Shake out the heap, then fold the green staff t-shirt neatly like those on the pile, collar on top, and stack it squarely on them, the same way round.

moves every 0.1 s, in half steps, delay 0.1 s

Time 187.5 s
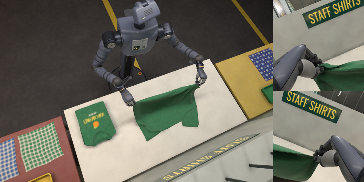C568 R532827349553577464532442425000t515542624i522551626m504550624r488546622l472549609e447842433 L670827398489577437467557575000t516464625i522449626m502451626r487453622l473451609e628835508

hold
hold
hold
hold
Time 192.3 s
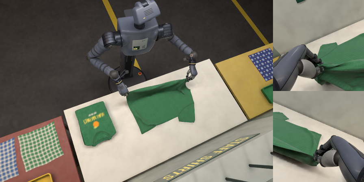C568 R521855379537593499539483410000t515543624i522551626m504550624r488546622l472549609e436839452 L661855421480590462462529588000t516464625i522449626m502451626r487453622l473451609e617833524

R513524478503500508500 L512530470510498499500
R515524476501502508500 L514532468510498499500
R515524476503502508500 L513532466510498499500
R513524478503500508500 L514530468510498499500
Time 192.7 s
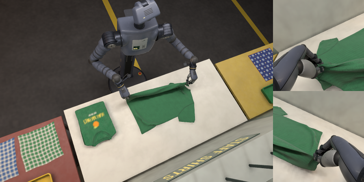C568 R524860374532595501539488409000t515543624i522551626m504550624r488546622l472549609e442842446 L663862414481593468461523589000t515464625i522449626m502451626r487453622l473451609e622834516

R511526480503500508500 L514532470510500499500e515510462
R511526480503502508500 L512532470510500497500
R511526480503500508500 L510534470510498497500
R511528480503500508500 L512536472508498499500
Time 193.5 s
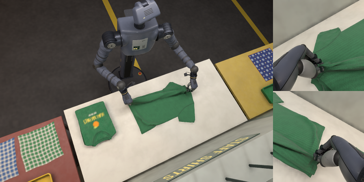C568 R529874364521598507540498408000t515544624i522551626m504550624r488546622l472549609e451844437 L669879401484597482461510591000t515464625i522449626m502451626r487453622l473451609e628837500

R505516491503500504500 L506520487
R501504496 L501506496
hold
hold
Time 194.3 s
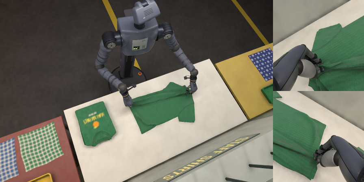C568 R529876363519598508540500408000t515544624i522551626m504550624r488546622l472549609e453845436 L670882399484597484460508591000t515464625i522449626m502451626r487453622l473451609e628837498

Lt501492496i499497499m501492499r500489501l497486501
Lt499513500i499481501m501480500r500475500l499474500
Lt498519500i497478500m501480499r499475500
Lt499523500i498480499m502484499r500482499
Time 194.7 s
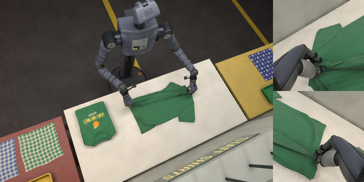C568 R529876363519598508540500408000t515544624i522551626m504550624r488546622l472549609e453845436 L670882399484597484460508591013t516467624i522440626m503438626r487437623l470433610e628837498

Lt500511500i499488499m501489500l502493499
Li499495499m500494500
Lt500499500i500498500
hold
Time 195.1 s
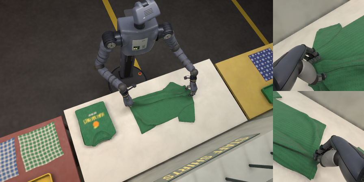C568 R529876363519598508540500408000t515544624i522551626m504550624r488546622l472549609e453845436 L670882399484597484460508591044t515483624i521424625m504424625r487424622l473422609e628837498

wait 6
L500498500
L504476501502500498500
L511444507505500493500
L509438509509500493500
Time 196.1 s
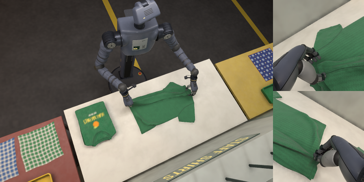C568 R529876363519598508540500408000t515544624i522551626m504550624r488546622l472549609e453845436 L671875400487598487460507592043t515482624i521424625m504424625r487424622l473422609e630836498

L501452510509500493500
L488468512507496495500
L474482516505490495500
L456490520506488497500
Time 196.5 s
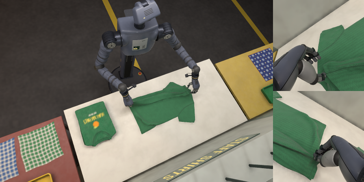C568 R529876363519598508540500408000t515544624i522551626m504550624r488546622l472549609e453845436 L669869403491599491457505590043t515482624i521424625m504424625r487424622l473422609e631835501

L441494526506488497500
L431494530506488497500
L427496528508490497500
L431498528508490497500
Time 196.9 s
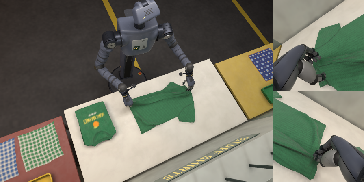C568 R529876363519598508540500408000t515544624i522551626m504550624r488546622l472549609e453845436 L655867410495600495449502586043t515482624i521424625m504424625r487424622l473422609e622838507

L437500527506488497500
L443506528504488497500
L445512528504490497500
L447518528504490497500
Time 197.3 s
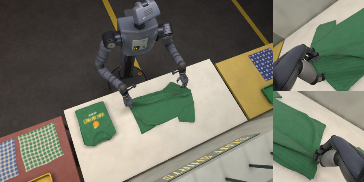C568 R529876363519598508540500408000t515544624i522551626m504550624r488546622l472549609e453845436 L640869417498600498441500581043t515482624i521424625m504424625r487424622l473422609e611841513

L449524527504490497500
L451530527504490497500
L454534529504490497500
L467524521504492499500
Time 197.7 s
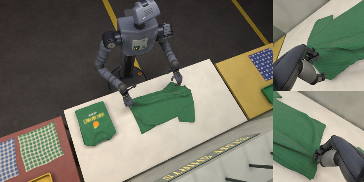C568 R529876363519598508540500408000t515544624i522551626m504550624r488546622l472549609e453845436 L631875423500600500435500576043t515482624i521424625m504424625r487424622l473422609e597842519

L485510508
hold
hold
hold
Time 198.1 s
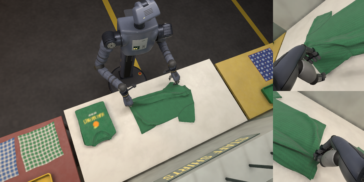C568 R529876363519598508540500408000t515544624i522551626m504550624r488546622l472549609e453845436 L629876424499600501434499575043t515482624i521424625m504424625r487424622l473422609e595842519

hold
L500516502500504500500
L503534506500508500500
L503540508500510500500
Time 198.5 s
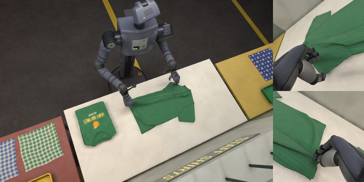C568 R529876363519598508540500408000t515544624i522551626m504550624r488546622l472549609e453845436 L629880424499600501436499577043t515482624i521424625m504424625r487424622l473422609e596841521

L503538506500510500500
L501538506500508500500
L501536506500508500500
L501522504
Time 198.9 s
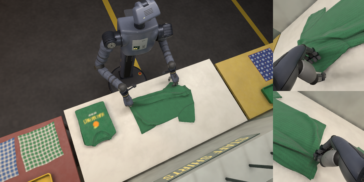C568 R529876363519598508540500408000t515544624i522551626m504550624r488546622l472549609e453845436 L630889426499600501442498582043t515482624i521424625m504424625r487424622l473422609e597839523

hold
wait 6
L500500498
L500502498
hold
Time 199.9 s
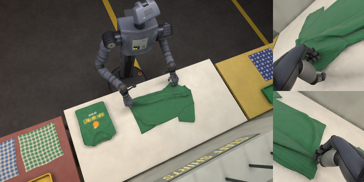C568 R529876363519598508540500408000t515544624i522551626m504550624r488546622l472549609e453845436 L630889426499600501442499582043t515482624i521424625m504424625r487424622l473422609e597839523

L500502500
L500502500
L500502500
L500502500
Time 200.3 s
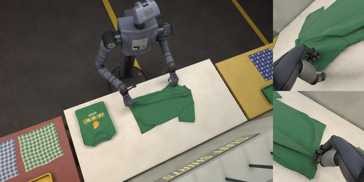C568 R529876363519598508540500408000t515544624i522551626m504550624r488546622l472549609e453845436 L630890426499600501442499582043t515482624i521424625m504424625r487424622l473422609e597839523

L500502500
L500502500
L500502500
L500502500
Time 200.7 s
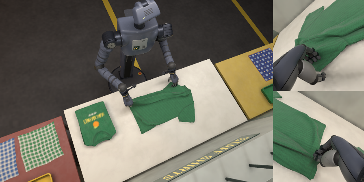C568 R529876363519598508540500408000t515544624i522551626m504550624r488546622l472549609e453845436 L630890426499600501442499582043t515482624i521424625m504424625r487424622l473422609e597839523

L500502500
L500504500
hold
hold
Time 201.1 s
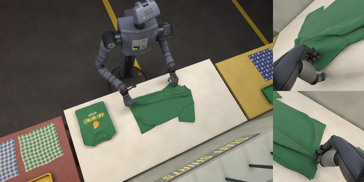C568 R529876363519598508540500408000t515544624i522551626m504550624r488546622l472549609e453845436 L630891426499600501442499582043t515482624i521424625m504424625r487424622l473422609e597839523

hold
Lt500495500i500505500m500505500r500505500l500505500
hold
Lt500495500m500505500r500505500l500505500
Lt500496500i500505500m500505500r500505500l500505500
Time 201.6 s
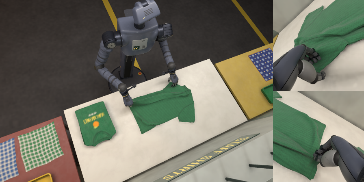C568 R529876363519598508540500408000t515544624i522551626m504550624r488546622l472549609e453845436 L630891425500600501442499582034t515478624i521429625m504429625r487429622l473427609e597839523

Lt500497500m500505500r500505500l500505500
Lt500497500i500505500m500505500r500505500l500505500
L500502500t500496500i500505500m500505500r500505500l500505500
Li500505500m500505500r500505500l500505500
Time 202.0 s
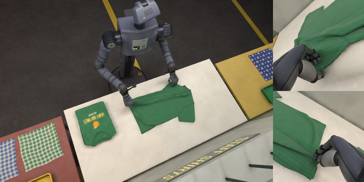C568 R529876363519598508540500408000t515544624i522551626m504550624r488546622l472549609e453845436 L630891426500600501442499582025t515474624i521434625m504434625r487435622l473433609e597839523

L500502500t500496500i500505500m500505500r500505500l500505500
L500504502t500496500i500505500m500505500r500505500l500505500
Lt500496500i500505500m500505500r500505500l500505500
Lt500496500i500505500m500505500r500505500l500505500
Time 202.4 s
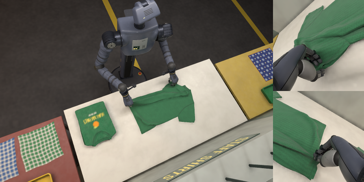C568 R529876363519598508540500408000t515544624i522551626m504550624r488546622l472549609e453845436 L630891425500600501442499582015t516470624i521440625m504440625r487441622l473439609e597839523

L498504500t499496500i500505500m500505500r500506500l500505500
Lt499496500i500505500m500505500r500506500l500505500
Lt500495500i500505500m500505500r500506500l500505500
L500506502t500495500i500505500m500505500r500506500l500505500
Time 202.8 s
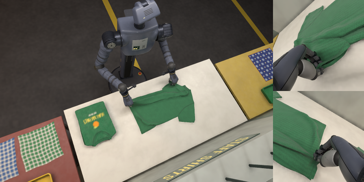C568 R529876363519598508540500408000t515544624i522551626m504550624r488546622l472549609e453845436 L630891425500600501442499582003t515465624i521447626m504447625r487449622l473446609e597839523

Lt500495500i500505500m500505500r500505500l500505500
Lt500494500i500505499m500505500l500504500
L498504502t500493500i500505499m500505500l500503500
Lt500495499i500503499m500501500
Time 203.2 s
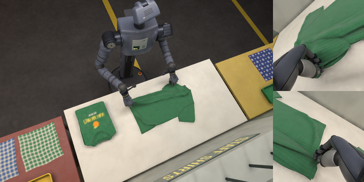C568 R529876363519598508540500408000t515544624i522551626m504550624r488546622l472549609e453845436 L630891425500600501442499582000t515464626i522449626m504450626r487453622l473451609e597839523

Lt502481493i499510496m501505497
Lt504468486i497518492m501509495
Lt505460480i497522490m501512494
hold
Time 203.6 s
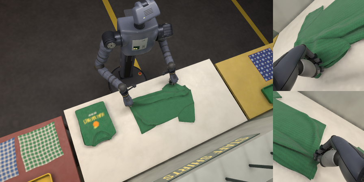C568 R529876363519598508540500408000t515544624i522551626m504550624r488546622l472549609e453845436 L630891425500600501442499582000t514463625i522451625m504451626r487453622l473451609e597839523

R500500500
hold
hold
L500504502
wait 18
R494492513502500502500 L501466508501506506500
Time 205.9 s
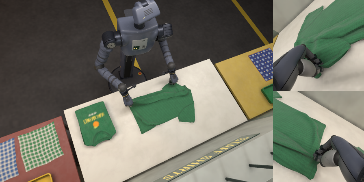C568 R529876363519598508540500408000t515544624i522551626m504550624r488546622l472549609e453845436 L630891425500600501442499582000t514463625i521450625m505451626r487453622l473451609e597839523

R487482526 L502430514502512512500
R486480530502500502500 L500420516502514514500
R486482530502500502500 L498428516502514514500
R486486530504500501500 L498442514502518512500
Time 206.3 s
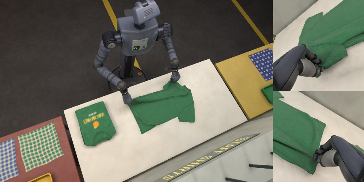C568 R526872370518598510540502408000t515544624i522551626m504550624r488546622l472549609e449844439 L630876429491600503451493587000t514463625i521450625m505451626r487453622l473451609e609834527

R486488528504500501500 L498454512503522508500
R486492528 L498462512505524505500
R486494528502500502500 L496466513503526506500
R484496531505500503500 L496470513503528506500
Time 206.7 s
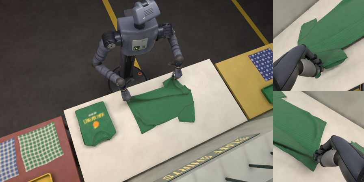C568 R523870376517598512540504408000t515544624i522552626m504550624r488546622l472549609e446843443 L629867432487599507468489594000t514463625i521450626m505451626r487453622l473451609e619827530

R484498531 L496472513503528506500
R486502528504500501500 L496476513505528505500
R486502528504500501500 L496478515505528505500t505461480
R486504530504500501500 L494480517503526506500
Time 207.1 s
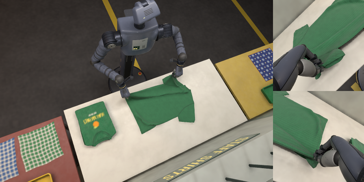C568 R520870383516598515539507408000t515544624i522552626m504550624r488546622l472549609e442842448 L628861435485598513490485598000t515463625i521450626m505451626r487453622l473451609e629820532

R486506530505500503500 L495482519503526506500
R486510530505500503500 L493482523505528503500
R486512530504500501500 L490484528505526503500
R484512531504500501500 L485484534506518503500i497522489
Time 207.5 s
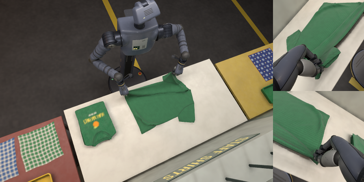C568 R517872390515597518539511409000t515544624i522552626m504550624r488546622l472549609e439840453 L626857441486597519510482598000t515463625i521450626m505451626r487453622l473451609e633813534

R484514531504500501500 L480486545508510501500
R486516532504500501500 L472488560510504501500
R486518530 L469490567512500500500e452490545
R490512518502500502500 L480494545e459500528
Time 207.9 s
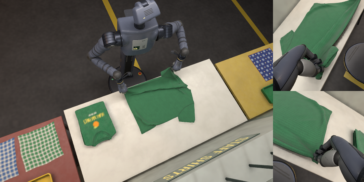C568 R514876397514597520539514409000t515544624i522552626m504550624r488546622l472549609e435838459 L620854455486595527514475596000t515463625i522450626m505451626r487453622l473451609e627809542

hold
hold
L502500498
hold
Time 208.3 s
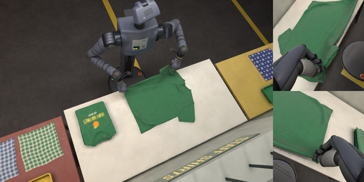C568 R514876397513597521539514409000t515544624i522552626m504550624r488546622l472549609e435838459 L620854455486595528514474596000t515463625i522450626m505451626r487453622l473451609e625810543

hold
hold
R500500500 L498500502
hold
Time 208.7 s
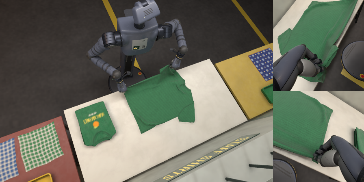C568 R513876397513597521539514409000t515544624i522552626m504550624r488546622l472549609e435838459 L620854456486595528514474596000t515463625i522450626m505451626r487453622l473451609e625809543

L500500500
hold
hold
hold
hold
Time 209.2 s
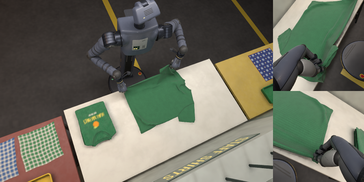C568 R513876397513597521539514409000t515544624i522552626m504550624r488546622l472549609e435838459 L620854456486595528514474596000t515463625i522450626m505451626r487453622l473451609e625809543

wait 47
L502498498
R503496492 L509486481498492500500
R508494483498500500500 L519476461498484498500
R509494479498500502500 L524476452496480499500
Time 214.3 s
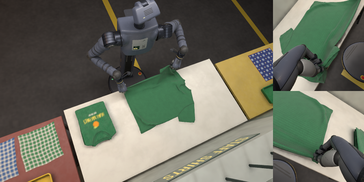C568 R514875395513597520539514409000t515544624i522552626m504550624r488546622l472549609e436838457 L622850450485596525507476597000t515463625i522450626m505451626r487453622l473451609e628811540

R509494481 L525480450496480501500
R510496482 L524484452496480501500
R510496482498500502500 L522488455496482499500
R507498481 L522494455496482499500
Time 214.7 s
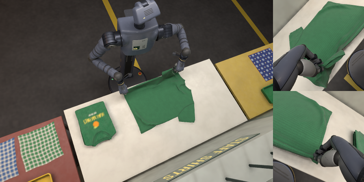C568 R516874391512597520539514409000t515544624i522552626m504550624r488546622l472549609e439840453 L627848440482596520494478597000t515463625i522450626m505451626r487453622l473451609e635814532

R507500481498500502500 L522500453498484498500
R509500481 L522506453500488498500
R509500481500500502500 L522512453500490498500
R507502481 L522520453500490498500
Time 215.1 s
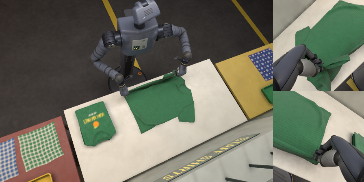C568 R518874386510598520539514409000t515544624i522552626m504550624r488546622l472549609e442842449 L632850428481596518483479596000t515462625i522450626m505451626r487453622l473451609e641815522

R507506481501500504500 L522524453500490498500
R507508481 L522526453500490498500
R509508481501500504500 L520528455500490498500
R510510482 L520530457499490496500
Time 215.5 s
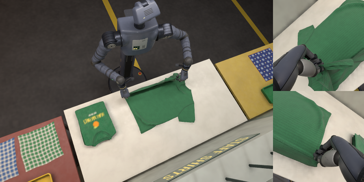C568 R520876382507598520539516409000t515544624i522552626m504550624r488546622l472549609e445843445 L637856418481597517475478594000t515462625i522450626m505451626r487453622l473451609e645818513

R508508483502500502500 L518530459499490496500
R506510485501500504500 L517530459500492498500
R508510483 L517532461500494498500
R508512485498498502500 L517536463499494496500
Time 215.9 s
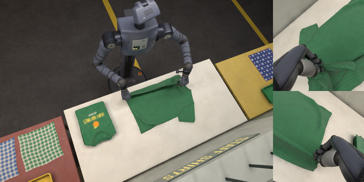C568 R522879378505598520539517409000t515544624i522552626m504550624r488546622l472549609e448844441 L641863409482597516469479593000t515462625i522450626m505451626r487453622l473451609e645822504

R508512485499498504500 L515540466499492496500m500512493
R506512485499500504500 L515540466499492496500
R506514487499500504500 L515542466499494496500
R506516487 L516542468499494496500
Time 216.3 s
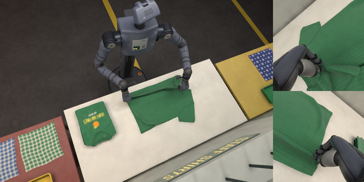C568 R523881376503598520539517409000t515544624i522552626m504550624r488546622l472549609e451845439 L644871402483597516465479591000t514462625i522450626m503451626r487453622l473451609e642827497

R506516487499500504500 L514544470499492496500t506461480m502512494
R506516487499500504500 L514544470499492494500
R507516489498500502500 L512544472499492494500
R505516489496500503500 L513544474497492494500
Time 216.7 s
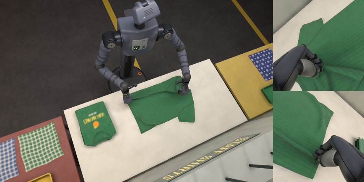C568 R524885372500598518538517409000t515544624i522552626m504550624r488546622l472549609e453845437 L647882394486598515458481589000t514462625i522450626m504451626r487453622l473451609e639831490

R503516492497498505500 L511542476497492494500
R503510495 L506526485
hold
L500500500500500498500
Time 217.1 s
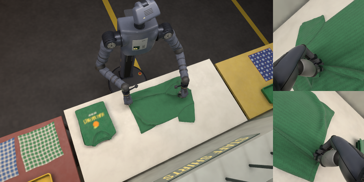C568 R525887371498598517539517409000t515545624i522552626m503550624r488546622l472549609e455845436 L648887392487598513455482588000t514462625i522450626m504451627r487453622l473451609e636833487

R498500500
hold
hold
hold
L502500500
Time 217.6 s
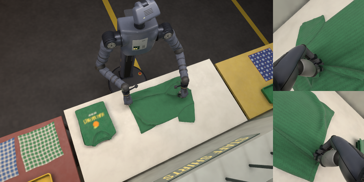C568 R525887371498598517539517409000t515544624i522552626m503550624r488546622l472549609e455845436 L648887392488598513455482588000t514462625i522450626m504451627r487453622l473451609e636833487

R500500498 L504500497
hold
hold
hold
